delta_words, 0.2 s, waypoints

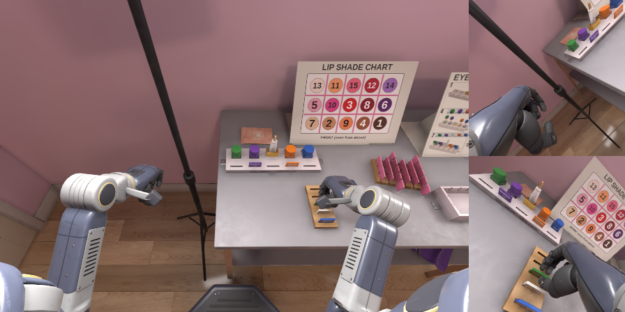R 283 616 296, 0 100 0, 0 0 100, 9, tips 15 35 124, 24 59 126, 7 59 125, -10 40 66, -22 39 59. L -227 566 296, 0 100 0, -20 0 -98, 11, tips 17 -29 107, 17 -65 108, 6 -43 74, -10 -40 66, -22 -39 59. Base. Head 0 53. Camera 663, 0 80 61, 100 0 0

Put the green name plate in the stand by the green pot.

R down 7 tipaway 0t500500500m500500500r500500500l500500500 L right 0 tipaway 0 close 1t500500500i500500500m500500500r500500500l500500500 B500500500
